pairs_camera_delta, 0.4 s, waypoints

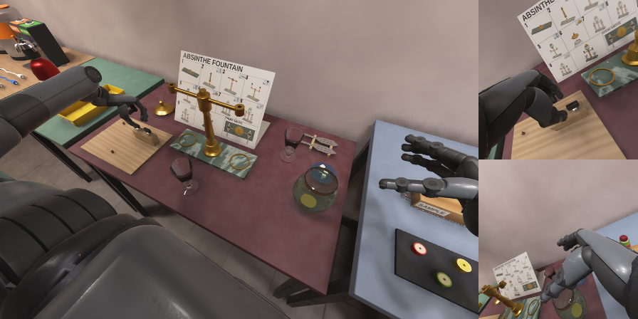R 291 6 344, -66 -31 69, 70 -60 40, 96, tips 17 -13 122, 29 106 123, 6 107 125, -18 107 121. L -388 -149 741, 16 68 71, -46 69 -56, 26, tips 16 -25 123, 25 -68 124, 6 -69 124, -13 -41 67. Camera 602, 0 -63 -78

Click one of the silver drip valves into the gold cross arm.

R: position x=+0 y=+0 z=+0 thumb thumb_x=+0 thumb_y=+0 thumb_z=+0 | L: position x=+21 y=+28 z=+17 rotation rx=+0.0 ry=+0.1 rz=-0.1 grip=+1 thumb thumb_x=+0 thumb_y=+0 thumb_z=+0 index index_x=+0 index_y=+0 index_z=+0 middle middle_x=+0 middle_y=+0 middle_z=+0 ring ring_x=+0 ring_y=+0 ring_z=+0
